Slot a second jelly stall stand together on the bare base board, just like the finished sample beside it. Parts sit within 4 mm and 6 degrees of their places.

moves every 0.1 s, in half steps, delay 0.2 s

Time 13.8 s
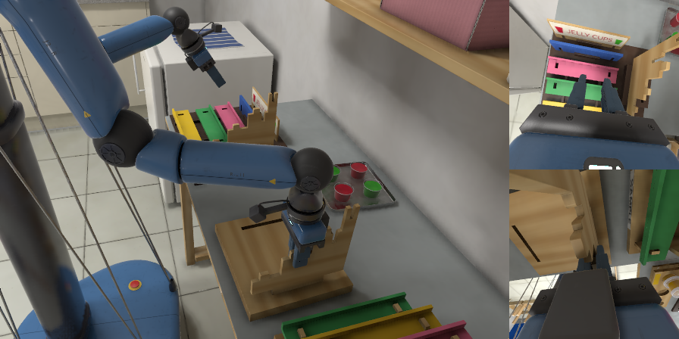C537 R530659384502600503530502405013e450595393 L482637546552584518532500405030e384598494

R500510500
R500512500
R500512500
R500510500
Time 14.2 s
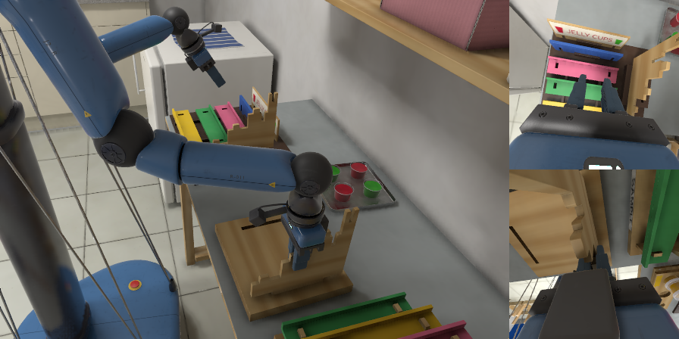C537 R530662384502600503530502405013e450595393 L482637546552584518532500405030e384598494

R500510500
R500510500
R500510500
hold
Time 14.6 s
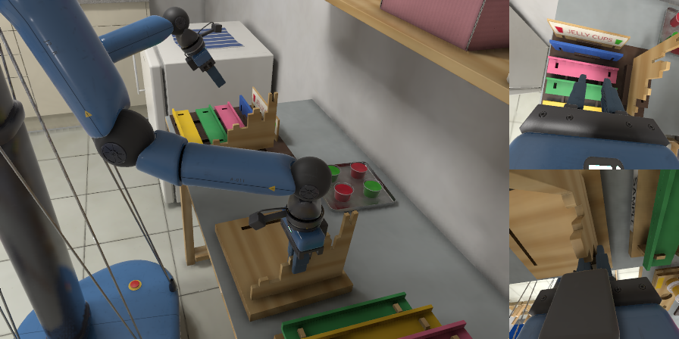C537 R530663384502600503530502405013e451594393 L482637546552584517532500405030e384598494

R500512500
hold
R502502500
R500500500
hold
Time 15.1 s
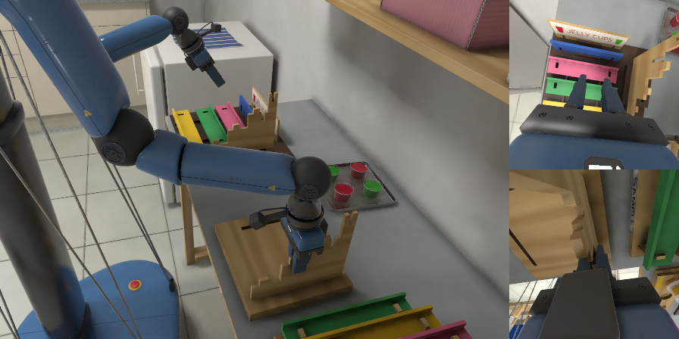C537 R530663384502600503530502405013e451594393 L481637546552584517532500405030e384598494

hold
hold
hold
R498502500500500500518
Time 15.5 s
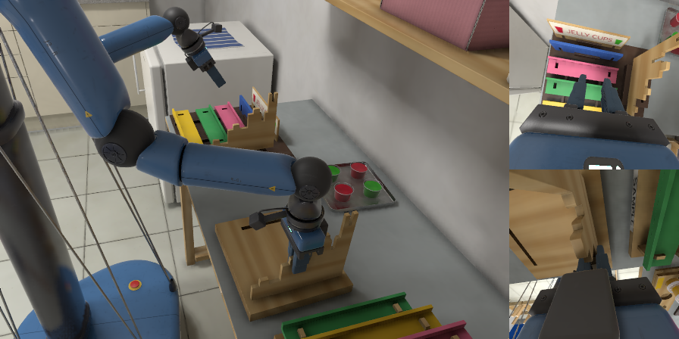C537 R530663384502600503530502405013e451595393 L482637546552584518532500405030e384598494

R498500500
hold
hold
hold
hold
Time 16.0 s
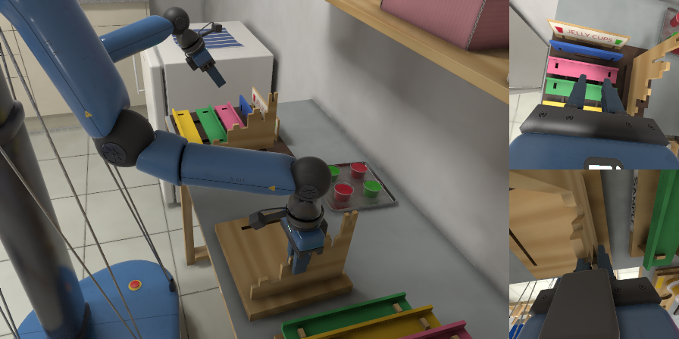C537 R530664385502600503530502405030e450595394 L482637546552584518532500405030e384598494

hold
hold
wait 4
R500484500 L502500498508512503500
R500468498 L505498493517528506500
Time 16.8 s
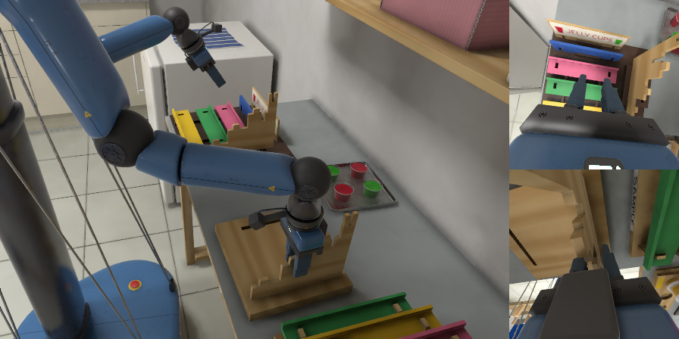C537 R530663385502600503530502405031e450595393 L482637546552584518532500405030e384598494

R498450498 L507498489525542508500
R498438496502498500500 L509498487531552511500
R495430486503496494500 L509498485535556512500
R489428475507496487507 L511498485535558510500
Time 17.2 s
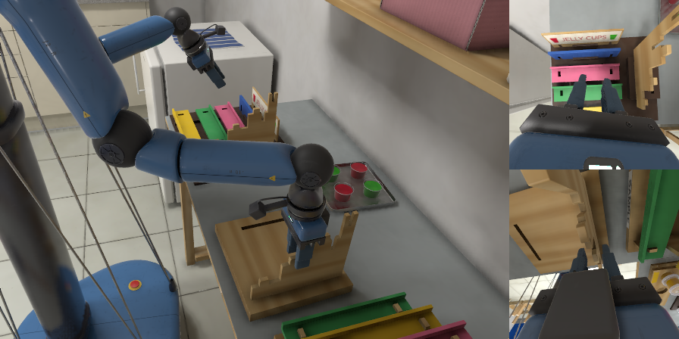C537 R530653384502600503531502405031e449595393 L483637544551584517502519402030e384599495

R480432460512492481500 L511498485535558510500
R474436446515488472518 L509498487537558512500
R472436441517488468500 L509496485537558512500
R472436439519488466512 L511496485535558512500
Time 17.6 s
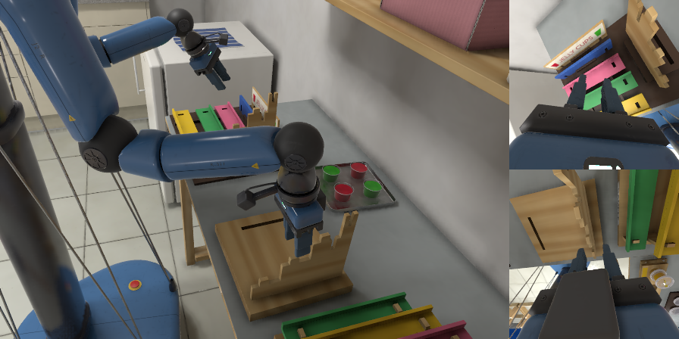C537 R526638376517598512537505407048e441597391 L486636541551584518458543420030e384599496

R472432441516486464500 L511498487535558512500
R474428442514488464505 L511500487535558512500
R476428444516488462500 L511500487535560512500
R476432446516488460500 L509498489535558512500
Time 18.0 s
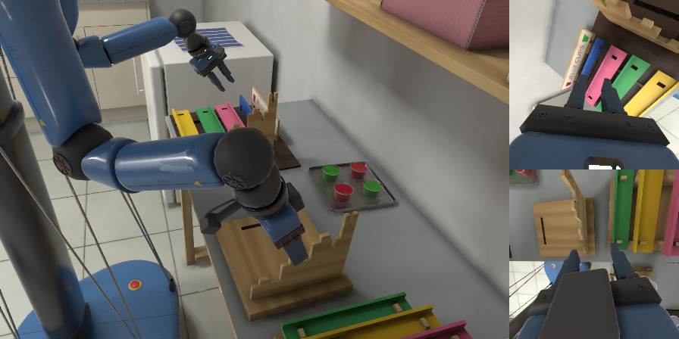C537 R520622362541587527548505412065e434599388 L488636538551584518425554461030e384599498

R479444456513490467500 L509498487535558512500
R485458467509492473500 L509500487535558512500
R492476483505496485500 L509500487535558512500
L509500489535560510500
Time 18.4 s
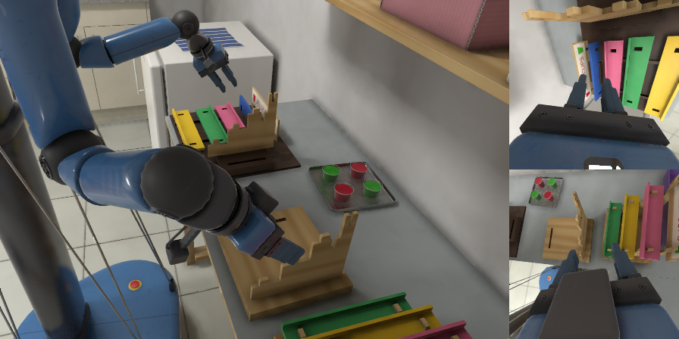C537 R516609352559571539555500417065e431598384 L490636535551584518414550513030e385599499

R502500500500500500500 L509500491535560512500
L507500491535558512500
L507498489535558512500
L509498487535558512500
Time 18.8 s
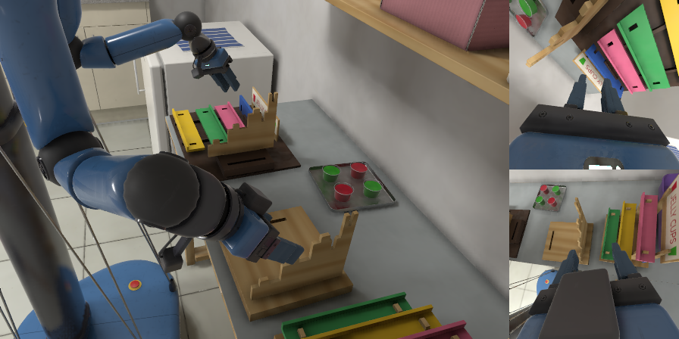C537 R516608352560569540556500417065e431598383 L492636532552584518428531562030e386599500

L509500489535558510500
L507500489535558510500
L507500489537558512500
L509500489537558512500
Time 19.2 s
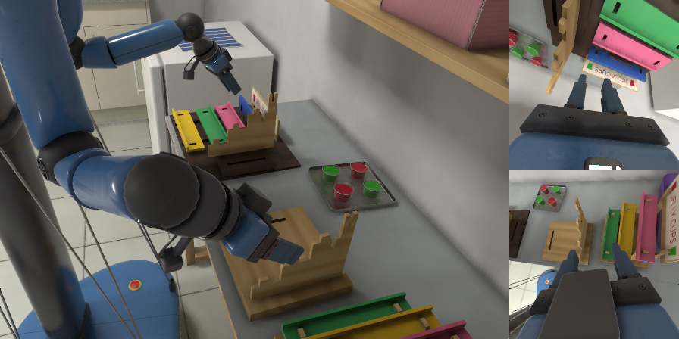C537 R515609351560570540556500417065e431598383 L494636530552584518467500594030e387599501

L507500489535558512500
L507498489535558512500
L507498489535560512500
L507500489535558512500
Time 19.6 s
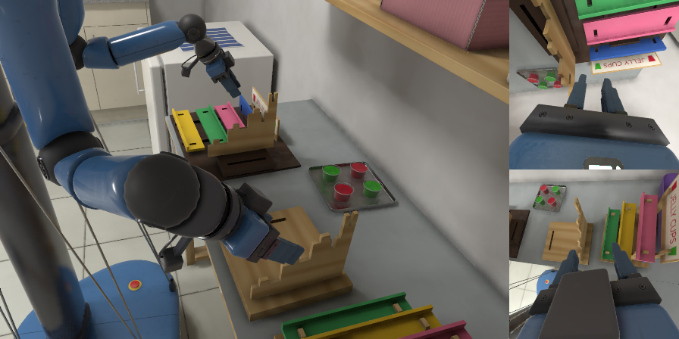C537 R516609351560570540556500417065e431598383 L496636527552584518507475597030e388600502

L509500489535558512500
L509498489537558512500
L509496489537558510500
L509498489535560512500
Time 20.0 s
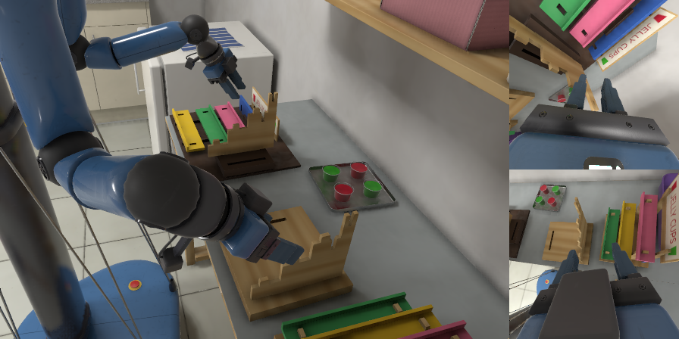C537 R515609351560570540556500417065e431598383 L498636525551584518550454573030e390600502

L509498489535558512500
L509496487535558512500
L509496485535558512500
L509496485535558512500
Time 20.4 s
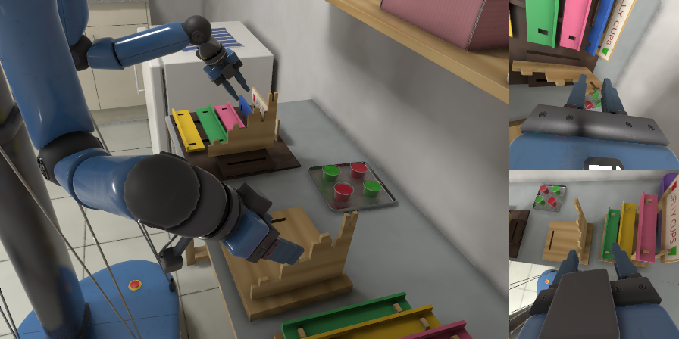C537 R515609351560570540556500417065e431598383 L500635522551584518579446529030e391600503

L509496487535560512500
L511494487535560510500
L511494485535558510500
L511494485537558512500
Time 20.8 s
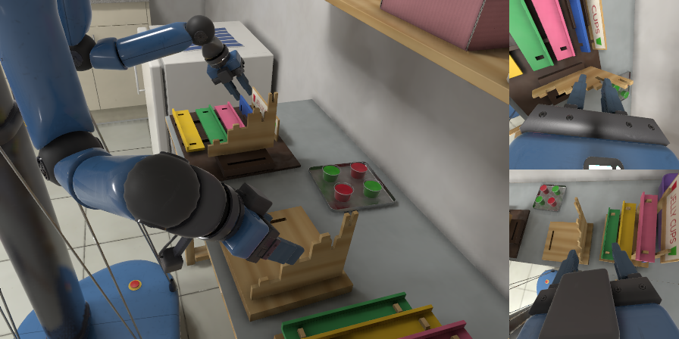C537 R515609351560570540556500417065e431598383 L502634519552584517585453476030e393600504

L511494485537558512500
L511496485535558512500
L511498485535558512500
L513502485533558511500
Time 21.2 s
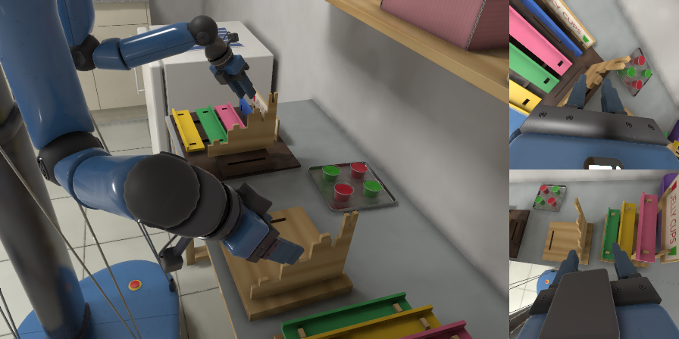C537 R515609351560570540556500417065e431598383 L504633516551584518567474430030e396600504

L513508489529550509500
L511512491523538508500
L508514495515522505500
L506514499506510501500
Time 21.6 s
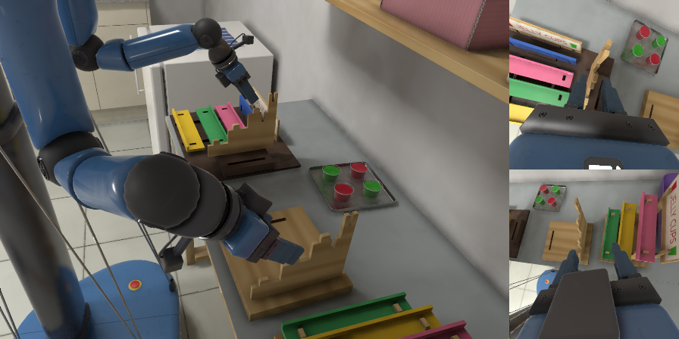C537 R515609351560570540556500417065e431598383 L507635513552584517537497407030e398600504

L502506500502504500500
L500502500
hold
hold
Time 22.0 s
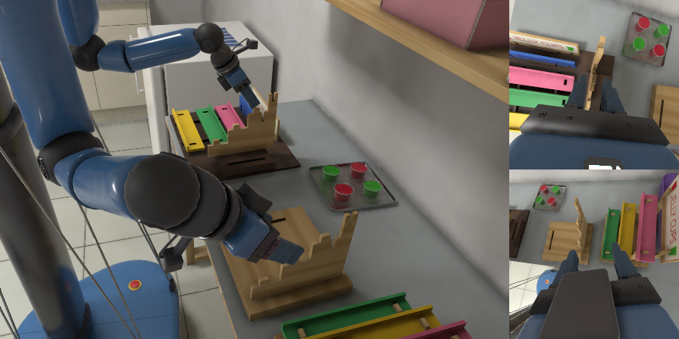C537 R516609351560570540556500417065e431598383 L508637513552584518532500405030e399600504

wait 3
R500500500
R502500500
hold
R500500500
hold
hold
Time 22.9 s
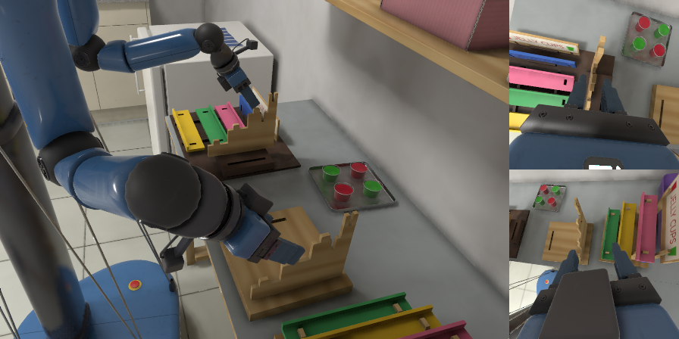C537 R516609351560570540556500417065e432598383 L508637513552584518532500405030e399600504

L502512502
L506524501
L510534503
L513540505
L512540503
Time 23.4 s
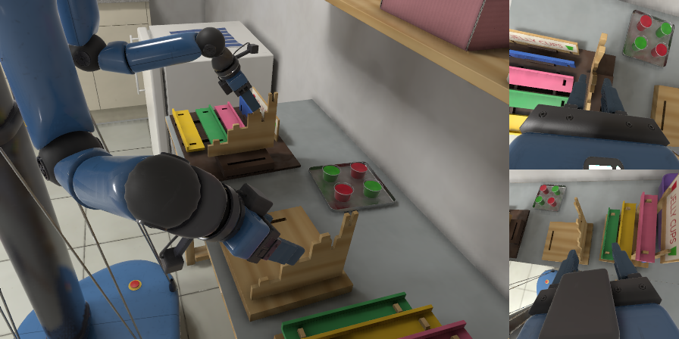C537 R516609351560570540556500417065e432598383 L509642513552584518532500405030e399600504

L510536503
L506528503
L504520502
L502510500
